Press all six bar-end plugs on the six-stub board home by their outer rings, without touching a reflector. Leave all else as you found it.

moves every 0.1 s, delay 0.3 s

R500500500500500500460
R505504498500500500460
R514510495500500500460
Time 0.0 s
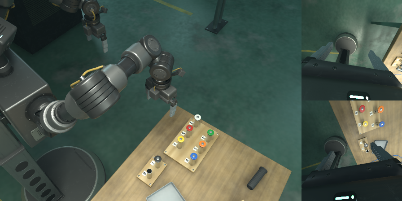C553 R509715403500600500571500430110e464639357 L437717494500600500572500430110e367633493

R524520491500500500460
R532529488500500500460
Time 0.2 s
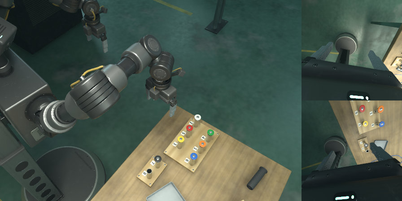C553 R509715403500600500571500430100e464639357 L437717494500600500572500430110e367633493

R535537487500500500460
R534541488500500500470
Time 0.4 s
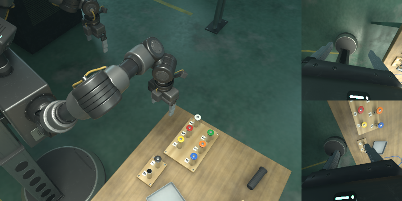C553 R513717402500600500571500430072e466640357 L437717494500600500572500430110e367633493

R529544490
R524546491
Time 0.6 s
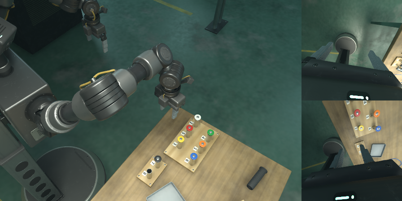C553 R519723399500600500571500430043e470643358 L437717494500600500572500430110e367633493

R517547493
R512545495
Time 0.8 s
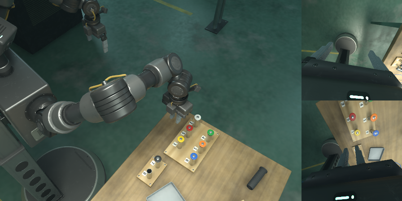C553 R526732397499600500572501430020e475648359 L438717494500600500572500430110e367633493

R507538498
R503528500
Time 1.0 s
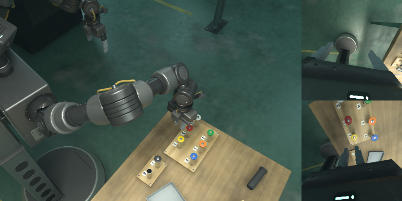C553 R530741395499600500571500430020e480653359 L437717494500600500572500430110e367633493

R500517500
R499507500
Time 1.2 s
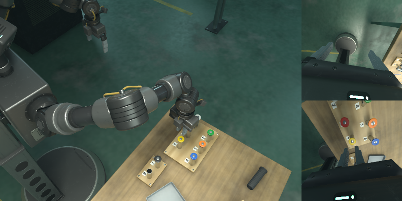C553 R532750394499600500572500430020e484658358 L438717494500600500572500430110e367633493

hold
hold
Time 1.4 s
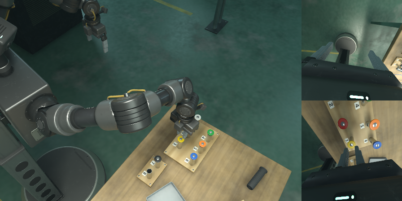C553 R533755394499600500571500430020e486661358 L438717494500600500572500430110e367633493

R500501500
R500509500
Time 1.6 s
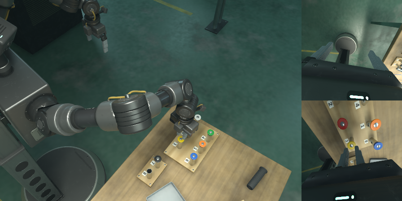C553 R533756394500600500571500430020e487663358 L437717494500600500572500430110e367633493

R500516501
R500518501
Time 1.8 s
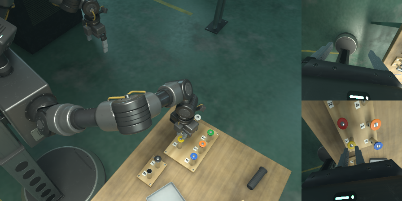C553 R533756394500600500572500430020e487663358 L437717494500600500572500430110e367633493

R500514500
R500513500
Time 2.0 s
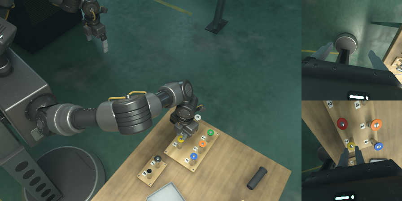C553 R533758394500600500572500430020e487663358 L437717494500600500572500430110e367633493

R499512500
R499512500
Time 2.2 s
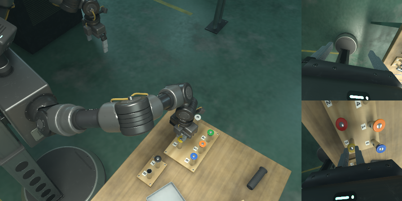C553 R533763394500600500572500430020e489666358 L438717494500600500572500430110e367633493

R500513500
R500514500
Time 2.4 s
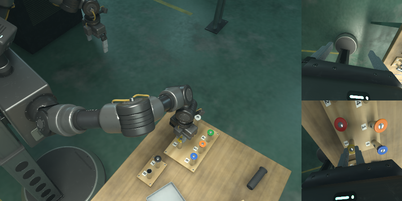C553 R533764394500600500571500430020e489667358 L437717494500600500572500430110e367633493

R500511500
R500498500
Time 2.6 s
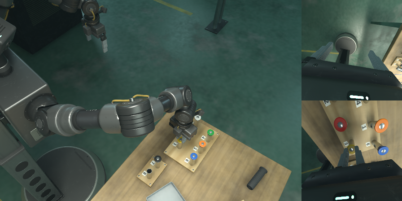C553 R533765394501600500571499430020e490667358 L437717494500600500572500430110e367633493

R501486502
R510479513
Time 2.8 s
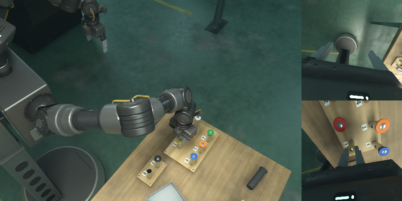C553 R533766394501600500571500430020e490668358 L437717494500600500572500430110e367633493

R519479526
R524488535
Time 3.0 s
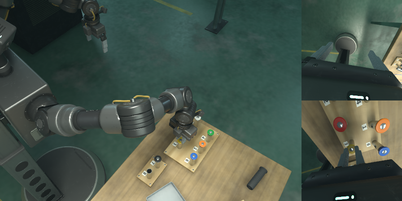C553 R533765394500600500571500430020e490668358 L437717494500600500572500430110e367633493

R525496535
R519504524
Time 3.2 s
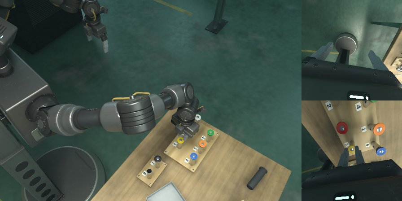C553 R535761397500600500572500430020e489666360 L438717494500600500572500430110e367633493

R509508510
R502510502
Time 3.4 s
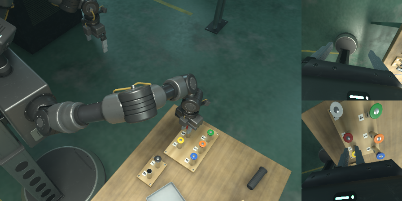C553 R540759404500600500572500430020e491665368 L437717494500600500572500430110e367633493

R500510500
R500512500
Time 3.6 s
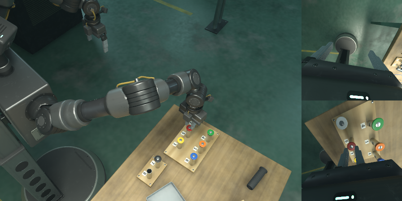C553 R544760409499600499572500430020e493666375 L438717495500600500572500430110e367633493

R500513500
R500512500
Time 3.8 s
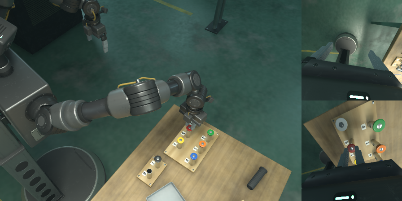C553 R544762409500600500572500430020e494667376 L438717494500600500572500430110e367633493

R500513500
R500514500
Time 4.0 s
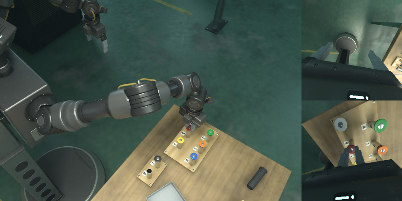C553 R544764409500600500571500430020e494669376 L437717494500600500572500430110e367633493

R500511500
R500497500
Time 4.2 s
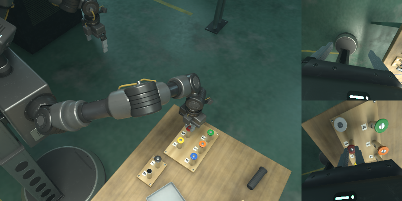C553 R544765409500600500571500430020e495669376 L437717494500600500572500430110e367633493

R501485502
R510479513
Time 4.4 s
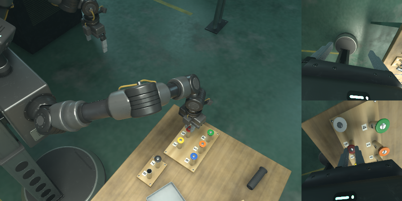C553 R544766409500600500571500430020e495670376 L437717494500600500572500430110e367633493

R519480525
R524489534
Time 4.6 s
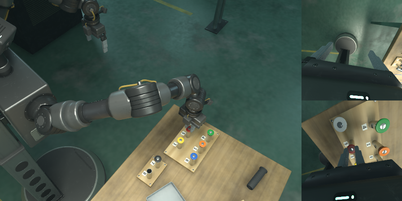C553 R544765409500600500571500430020e495670376 L437717494500600500572500430110e367633493

R525497535
R518504524
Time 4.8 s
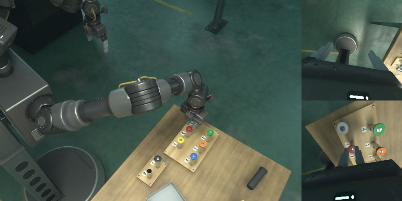C553 R546761412500600500572500430020e494668378 L438717494500600500572500430110e367633493

R509508511
R502510502
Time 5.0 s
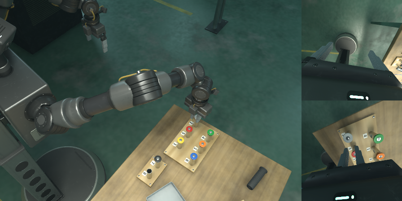C553 R551759419500600500572500430020e495669387 L437717494500600500572500430110e367633493

R499510499
R499512499
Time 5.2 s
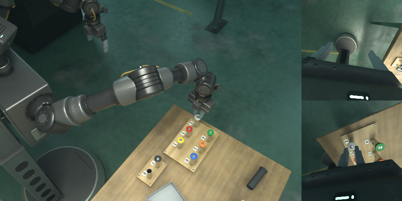C553 R554760423499600500572500430020e496672395 L438717495500600500572500430110e367633493

R500513500
R501513501
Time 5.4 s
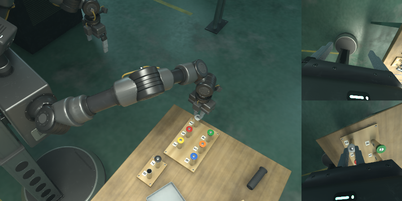C553 R555762423500600500571500430020e497674396 L438717494500600500572500430110e367633493

R500513501
R501513500
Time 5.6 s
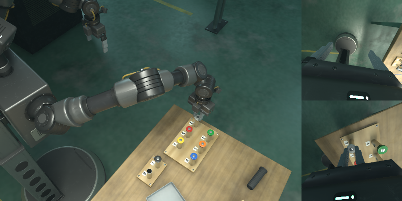C553 R554764423500600500571500430020e497675395 L437717494500600500572500430110e367633493

R501514500
hold
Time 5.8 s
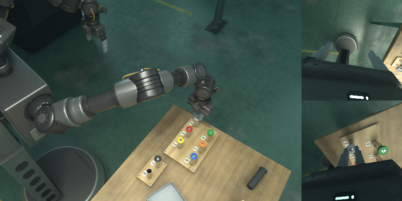C553 R554765423500600500571500430020e498676395 L437717494500600500572500430110e367633493

hold
hold
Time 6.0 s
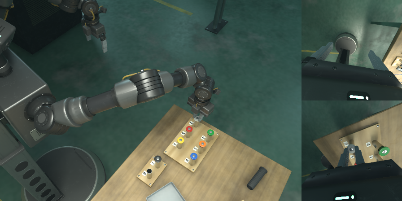C553 R554766423500600500572500430020e498676395 L437717494500600500572500430110e367633493

R500497500
R502485497
R512479481
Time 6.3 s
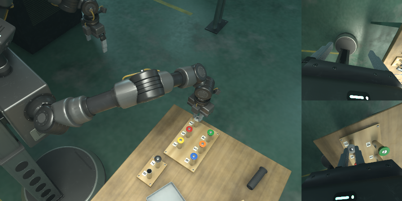C553 R554766423500600500572500430020e498676395 L437717494500600500572500430110e367633493

R521480463
R527488451
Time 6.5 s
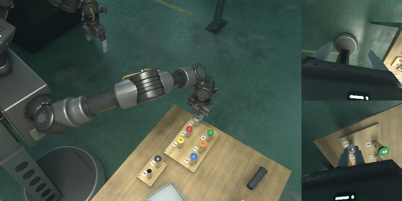C553 R554766423500600500572500430020e498676395 L437717494500600500572500430110e367633493

R528496452
R520505468
